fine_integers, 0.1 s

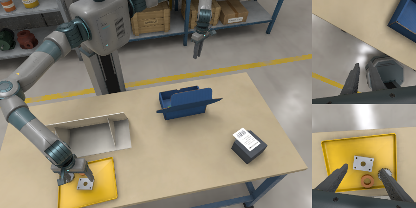R 581 -626 87, 0 0 -100, -73 -68 0, 95. L 486 343 150, 1 -10 -99, 3 -99 10, 25. Base. Camera 1110 -624 1068, -46 43 -78, 72 70 -4
58135,-62561,8692,-28759,12538,30,9540,48583,34324,15042,30374,448,75,2550,0,0,0

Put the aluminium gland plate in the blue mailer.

58165,-62482,7470,-28756,12541,18,9540,48581,34330,15038,30359,449,78,2549,2,12,4
